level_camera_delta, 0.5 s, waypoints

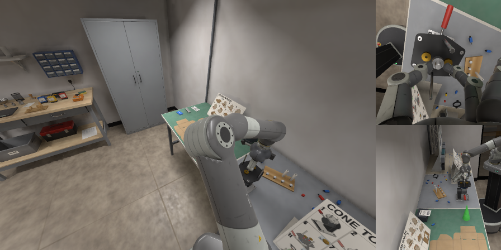R 378 637 430, 4 100 3, 70 -5 71, 23, tips 0 -24 176, 30 125 157, 0 22 178, -30 125 157. Base. Camera 904, 0 62 79, 100 0 0

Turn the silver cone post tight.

R499507499500408500488t500507498i500497502m500489496r500495504 B500500500
